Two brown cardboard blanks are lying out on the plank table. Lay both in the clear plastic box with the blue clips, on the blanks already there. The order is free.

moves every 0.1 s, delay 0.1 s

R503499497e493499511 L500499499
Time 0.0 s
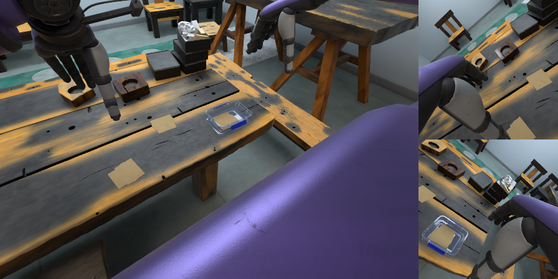C546 R558588443500600499446500584168t526481716i537682718m507683719r478684713l451681680e679523341 L421589379500600500556500417168t526519716i537318718m507317719r478316713l451319680e349534272

Ri499500500m500497500e490486510 L501499499
Ri496500500m500466497r500482502l500496502
Ri493500499m501423474r501428488l503461511
Ri492500499m503406433r503397448l510407492
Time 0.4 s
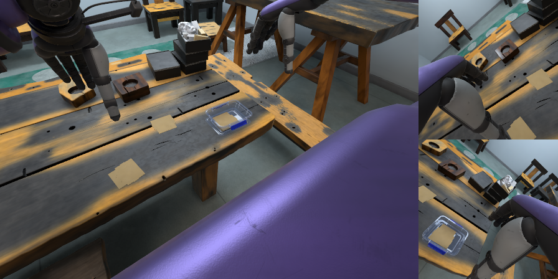C546 R558588442500600499445501583164t526482716i534682718m507661718r478672714l451677682e678520341 L421590379500600500556500417168t526519716i537318718m507317719r478316713l451319680e349534272

Ri494500499m503433425r504413407l513394444
Rm503472447r503461420l509433421
Rr502493458l502482438
Rm501498489l500501476
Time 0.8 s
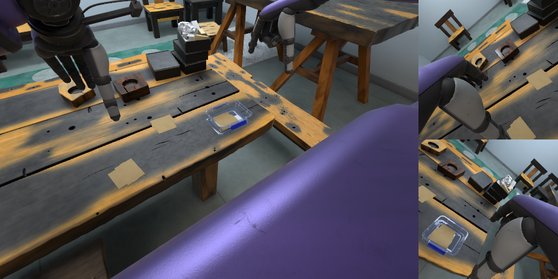C546 R558588442500600499445500584122t526481716i527682717m510577639r482570622l463565622e678520341 L421589379500600500556500417168t526519716i537318718m507317719r478316713l451319680e349534272

Rm500500492r501500496l500503492
R502500497t500503501i500489502l501501495
R502504496t500511501i500480502 L498499496
R501511496t500511502 L493499494
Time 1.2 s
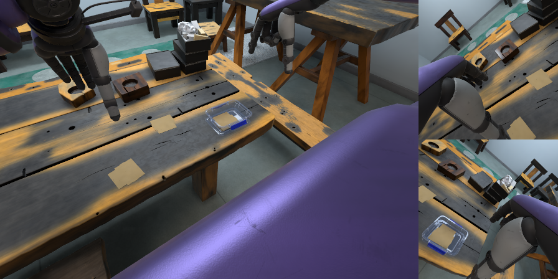C546 R557588442500600499445500583117t527483717i527675719m511576630r483570615l462568606e678520341 L421590379500600500556500417168t526519716i537318718m507317719r478316713l451319680e349534272

R499524495t500512500i500486500 L485499489
R497535494501499500500t500511500i500487500 L478499483
R496546493501498501500t500510499i500487500e495530518 L470499478
R495550494t499512500i499487500 L464499474e472507471
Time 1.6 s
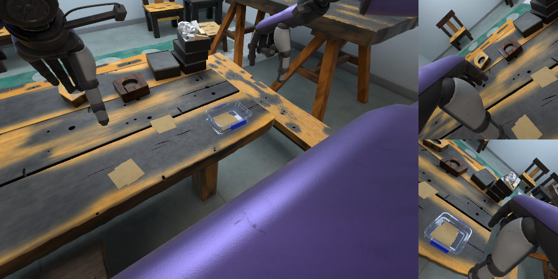C546 R556601441500600499444501583089t527500718i527653719m511576630r483570615l463568605e678521342 L413590374500600501556501417168t526519716i537318718m507317719r478316713l451319680e343535266

R494553493500498501500t500512500i500494500 L461499473
R491553493500498501500t500513500i500494500 L460498473
R485549489t500511500 L461499472
R479543484501499502500t500499500i500499500 L463499473
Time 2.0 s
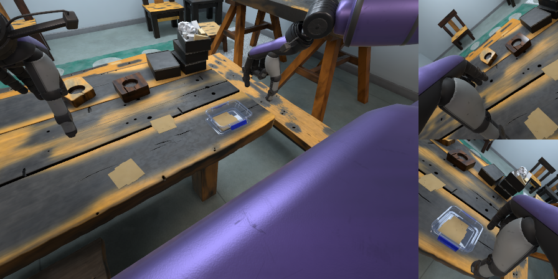C546 R552624439499600497442502582069t526515718i527643719m511576630r483570615l463568605e677529346 L396589362500600502555502417168t526519716i537318718m507317719r478316713l451319680e329538251

R474530481t500505500i500492500m500500498r499500499l501500498 L469499478e483504474
R469518480501499501500t500502500i499499500m501500500r499500500l500500499 L477499483
R467510480501498501500t500505500m500500501 L483498487
R462507478500498502500t500504500m500500501 L488500491
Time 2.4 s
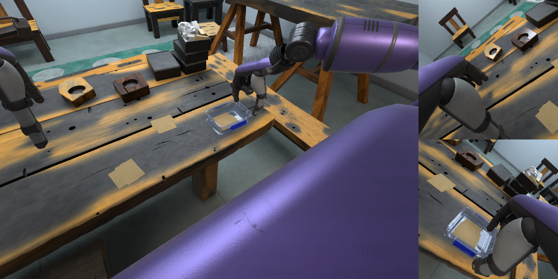C546 R538636432497600497441500581063t526519718i526639719m511576629r482570615l463568604e675552353 L383590354501600501555501417168t526519716i537318718m507317719r478316713l451319680e320539237

R457502476500498502500 L491499493
R454500474500497501500l501500500
R453500472499497501500 L500498498
R453499472
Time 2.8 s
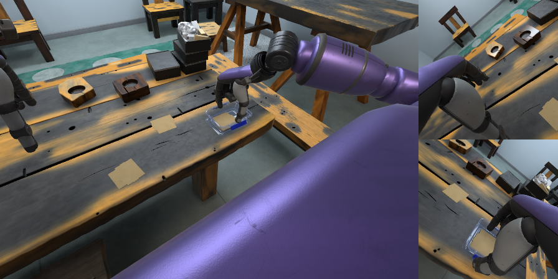C546 R519638421496600497439500579061t526522718i526641719m511576630r482570615l462568604e663583359 L380590351500600501556500417168t526519716i537318718m507317719r478316713l451319680e318540233

R452499472499497501500
R452500472
R453500473499497502500
R453500473
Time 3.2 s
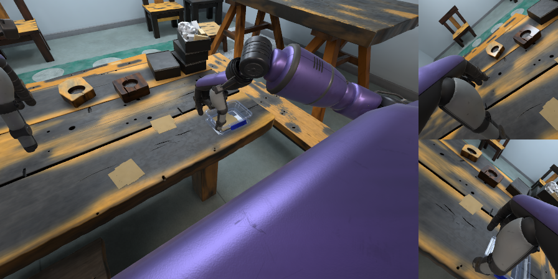C546 R498638409495600496437500578060t526522718i526641719m511576630r482570615l463568604e642603369 L380590351500600500556500417168t526519716i537318718m507317719r478316713l451319680e318540233

R453500473499497502500
R453500472499497502500
R453500473499498502500
R453500473499498503500
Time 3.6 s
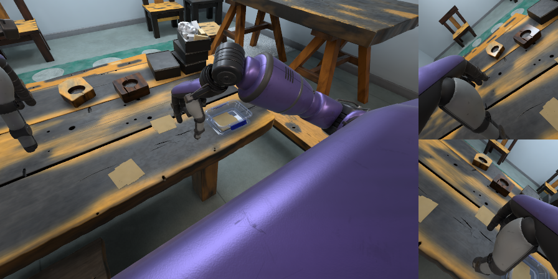C546 R477639398494600494435501576060t526522718i526641719m511576630r482570615l463568604e619614375 L380590351500600500556500417168t526519716i537318718m507317719r478316713l451319680e318540233

R453499472 L501499499
R454500472500498502500e448513505
R454500473500497502500
R453500473
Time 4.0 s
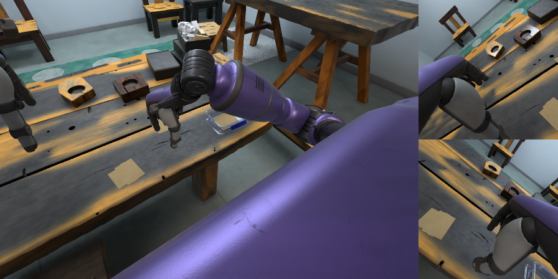C546 R455639386493600493433500575060t526522718i526641719m511576630r482570615l463568604e595621378 L380589351500600500556500417168t526519716i537318718m507317719r478316713l451319680e318539234

R453499473499498503500
R454501472499498503500
R455505473500498503500
R458515475500498503500
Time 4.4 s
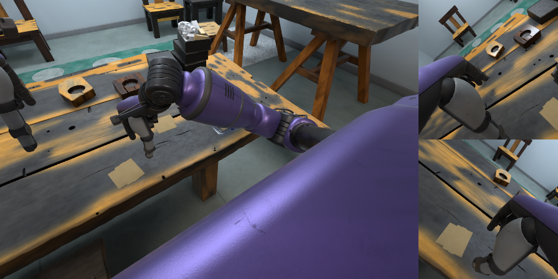C546 R434639374492599492431501573060t526522718i526641719m511576630r482570615l463568604e571624377 L380589351500600500556500417168t526519716i537318718m507317719r478316713l451319680e318539234

R463525478499498503500e477514487
R474533485e493516486
R486536492500499503500e505518486
R496529496e512516489
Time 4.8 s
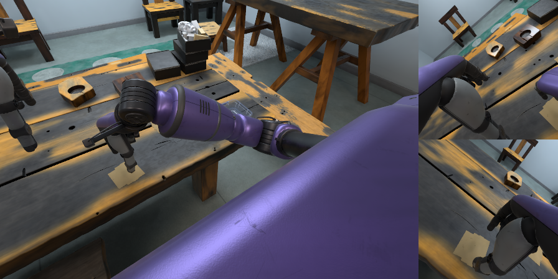C546 R420651366493599491429501571060t526522718i526641719m511576630r482570615l463568604e558629372 L380589351500600500556500417168t526519716i537318718m507317719r478316713l451319680e318540234

R501518499
R502507500
hold
hold
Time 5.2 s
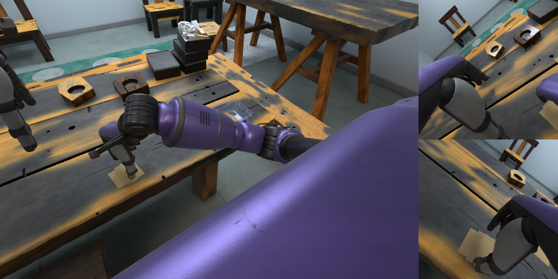C546 R418658365490599491429500570060t526522718i526641719m511576630r482570615l463568604e561633369 L380589351500600500556500417168t526519716i537318718m507317719r478316713l451319680e318540233

R501500500
hold
hold
R501499499 L502498498
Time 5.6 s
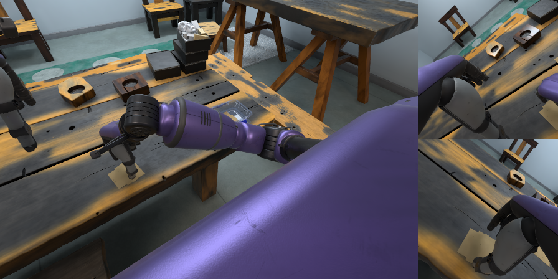C546 R419658366490599491429499571060t526522718i526641719m511576630r482570615l463568604e562633369 L380589351500600500556500417168t526519716i537318718m507317719r478316713l451319680e318540233

hold
hold
hold
R501505500
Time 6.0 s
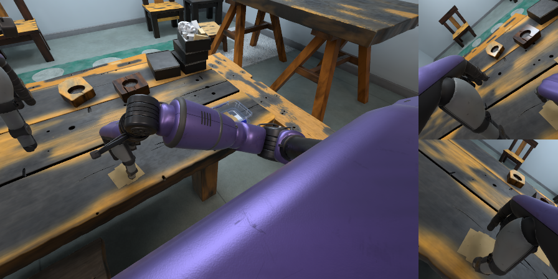C546 R419658366490599491429499571060t526522718i526641719m511576630r482570615l463568604e562633369 L380589351500600500556500417168t526519716i537318718m507317719r478316713l451319680e318539233

R501512500
R501515499500501500500
R500514499
R500511500
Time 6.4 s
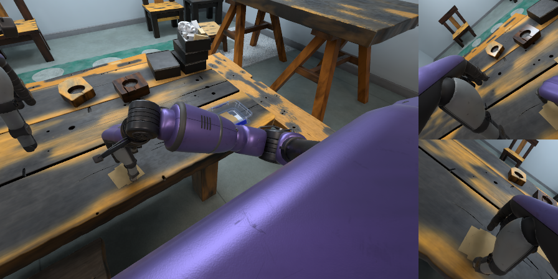C546 R419663366490599490430500571060t526522718i526641719m511576630r482570615l463568604e563635367 L380589351500600500556500417168t526519716i537318718m507317719r478316713l451319680e318539233

R501509500
R501505499
hold
hold
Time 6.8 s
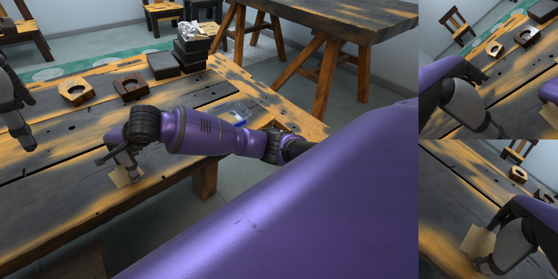C546 R419666366490599490430500571060t526523718i526641719m511576630r482570615l463568604e564636366 L380589351500600500556500417168t526519716i537318718m507317719r478316713l451319680e318539234

hold
Rt500504500i500496500
Rt500512500i500488500
hold
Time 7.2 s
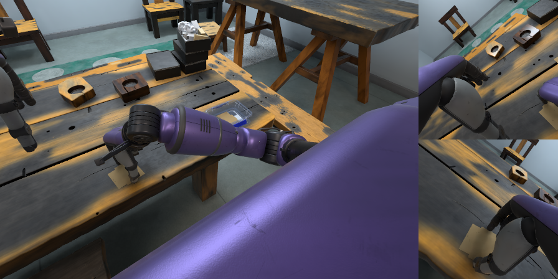C546 R419666366491599490430500571059t526523718i526640719m511576630r482570615l463568604e564636366 L380589351500600500556500417168t526519716i537318718m507317719r478316713l451319680e318539234

Rt500511500i500488500
Rt500499500i501500500
Rt500502500i501496500m500500499r500501499l501500499
Rt500506499i501493499m500499494r500500495l501501495
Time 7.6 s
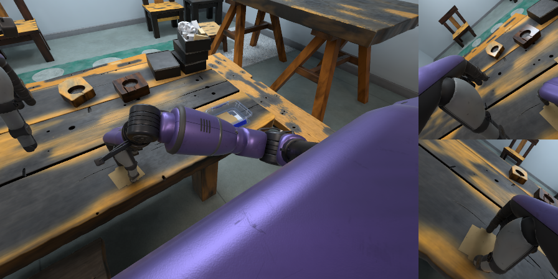C546 R419666366491599490430500571050t526528718i526632720m511576630r482570615l463568604e563636366 L380589351500600500556500417168t526519716i537318718m507317719r478316713l451319680e318539234

hold
Rm500500494r500500495l501501495
R501498499m500500494r500501495l501501496
R501493499m500500494r500501495l501501496
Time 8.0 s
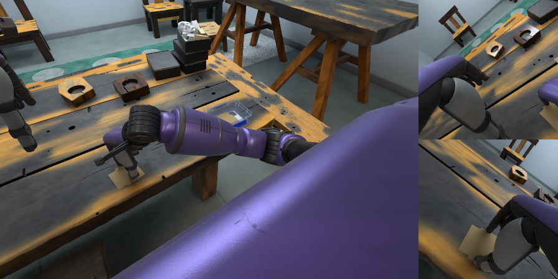C546 R419666366491599490430500571050t526528718i526631719m511576623r483570609l463569599e564636366 L380589351500600500556500417168t526519716i537318718m507317719r478316713l451319680e318539234

R502483500500502501500m500500495r500501495l501501496
R506475502500505501500m500500495r500501495l500501496e492492506
R515472508500510500500m500500495r500501495l500501496
R525474516500514499500m500501495r500501496l500501496
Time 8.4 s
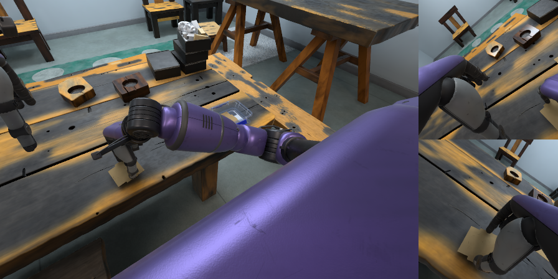C546 R421658367488599491434499575049t526528718i526631719m511576616r483571603l462571593e563635368 L380589351500600500556500417168t526519716i537318718m507317719r478316713l451319680e318539234

R533479522500516499500m500501496r499502497l500501497
R537485525500517499500m500502497r499502498l500502498
R539489526500517498500e512496504
R539491527500518498500m500502499r500503498e512495505
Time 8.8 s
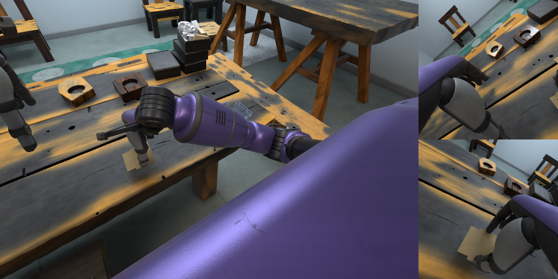C546 R435650377484599494455498589050t526528717i526631719m511577611r482573599l461573590e568634368 L380589351500600500556500417168t526519716i537318718m507317719r478316713l451319680e318539233

R539492527500518498500e510496504
R540492526500518497500e508496503
R540492526500518497500e507496503
R539491526500517497500e506495505
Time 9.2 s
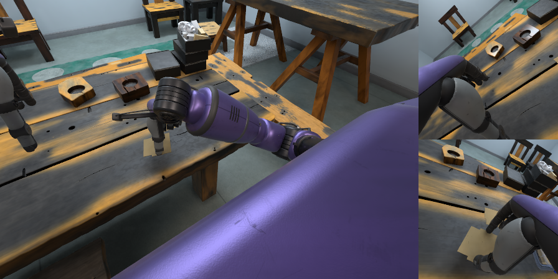C546 R452647390483598498482499598051t526528717i526631719m511579610r483575598l461574589e576634369 L380589351500600500556500417168t526519716i537318718m507317719r478316713l451319680e318540233

R534493523500515497500e509483514
R529494521500514497500e517460530
R530493521500514497500e523443539
R535491523499515498500e526436538
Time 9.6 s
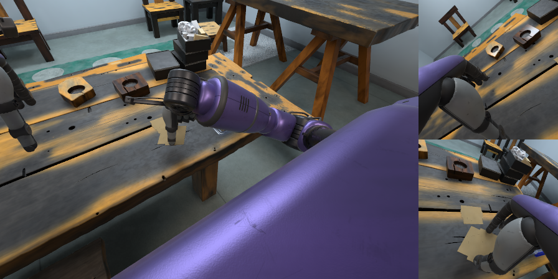C546 R466644400483599502505499600051t526528717i526631719m511579610r483575598l461574589e585626375 L380589351500600500556500417168t526519716i537318718m507317719r478316713l451319680e318539233

R539491526499517498500e527437532
R541492528498518499500e525442524
R541493528498518499500e522449518
R541495528498517498500e519456513
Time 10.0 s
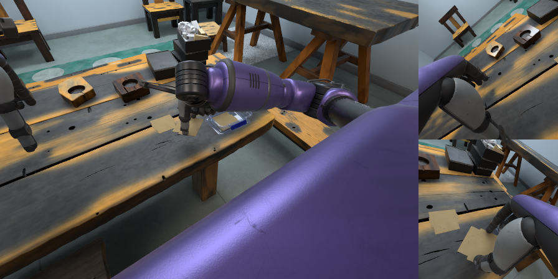C546 R483642412484598507532498595051t526528717i526631719m511579610r483575598l461574589e599600388 L380589351500600500556500417168t526519716i537318718m507317719r478316713l451319680e318539234

R541497528498517498500e515462509
R540498528498518498500e513468507
R540500527498518499500e510474504
R539501527499518499500e508479503
